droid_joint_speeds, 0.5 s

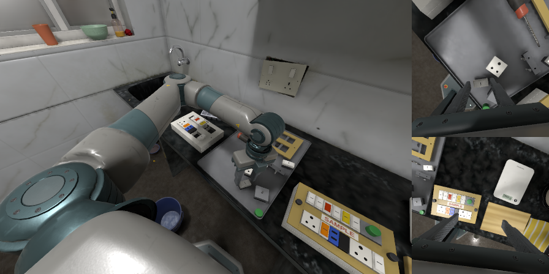R joints 107 70 -79 123 -70 108 -123, 440 -383 1090, 0 0 -100, 0 -100 0, 128. L joints 86 26 -89 130 -93 91 -27, 421 59 897, 0 0 -100, 76 -66 0, 57. Torso joints 660. Base. Camera 123 43 1388, 59 39 -71, 55 -84 0

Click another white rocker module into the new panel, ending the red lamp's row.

[0.00, 0.00, 0.00, 0.00, 0.00, 0.00, 0.00, 0.00, -0.05, -0.01, -0.04, -0.01, -0.07, -0.02, 0.00, 0.55, 0.000, 0.000, 0.000, 0.000]
